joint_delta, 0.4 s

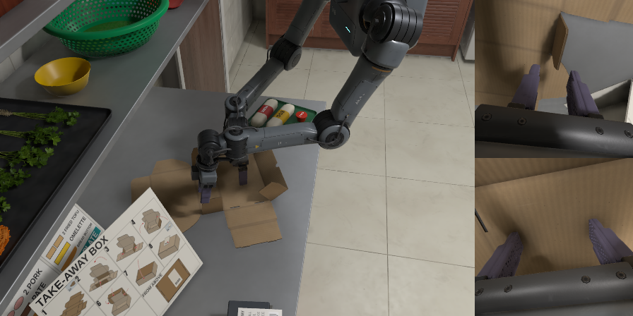R joints 28 -8 -43 50 -45 -71 81, 441 62 15, 1 0 -100, -8 100 0, 94. L joints 19 0 -3 75 1 -84 5, 582 231 102, 18 1 -98, -5 100 0, 40. Torso joints 629. Base. Camera 577 1242 1155, -8 -74 -67, -99 15 -5

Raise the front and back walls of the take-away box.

R495507483492509519491501 L492500498508501499501500 T499 B500500500
